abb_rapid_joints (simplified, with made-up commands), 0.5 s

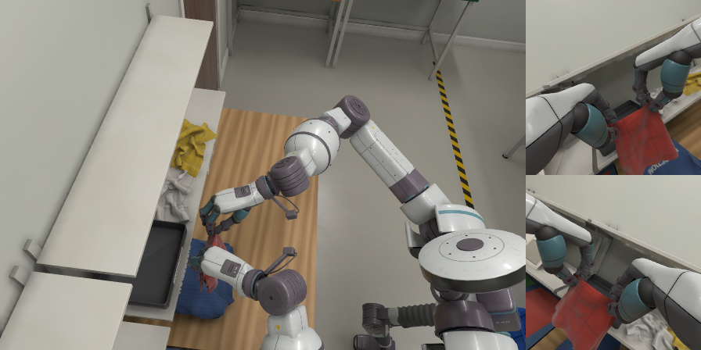R joints 148 45 -83 108 65 -62 62, 809 -50 1233, 39 25 -89, 88 19 44, 0, tips 23 50 152, 30 70 154, 6 70 155. L joints 128 40 -57 108 58 -77 53, 808 60 1233, 38 -25 -89, -88 19 -43, 0, tips 21 -53 151, 29 -72 154, 6 -70 153. Torso joints 294. Base. Camera 696 450 2194, 0 -59 -81, -99 -9 7
T_ROB_R: MoveAbsJ [147.5,44.6,-83.1,107.7,64.9,-62.0,61.9], v10, fine, tool0;
T_ROB_R: g_MoveTo 0.0;
T_ROB_R: Set_thumb [23.0,49.8,152.2];
T_ROB_R: Set_index [29.8,70.3,154.4];
T_ROB_R: Set_middle [6.0,69.5,154.6];
T_ROB_L: MoveAbsJ [127.8,40.3,-57.1,107.7,57.7,-76.6,52.7], v10, fine, tool0;
T_ROB_L: g_MoveTo 0.0;
T_ROB_L: Set_thumb [20.5,-52.5,150.6];
T_ROB_L: Set_index [29.4,-71.5,154.2];
T_ROB_L: Set_middle [6.4,-70.4,152.7];
Set_torso [294.3];
Set_base [0.0,0.0,0.0];

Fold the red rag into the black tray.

T_ROB_R: MoveAbsJ [146.5,40.4,-83.8,98.8,63.2,-58.0,58.4], v150, fine, tool0;
T_ROB_R: Set_thumb [24.1,69.2,144.7];
T_ROB_R: Set_index [29.2,55.9,149.0];
T_ROB_R: Set_middle [6.7,62.1,151.2];
T_ROB_L: MoveAbsJ [127.8,37.9,-57.5,98.8,56.8,-70.7,46.7], v150, fine, tool0;
T_ROB_L: Set_thumb [24.4,-68.3,144.6];
T_ROB_L: Set_index [29.0,-55.8,148.1];
T_ROB_L: Set_middle [6.6,-66.3,150.9];
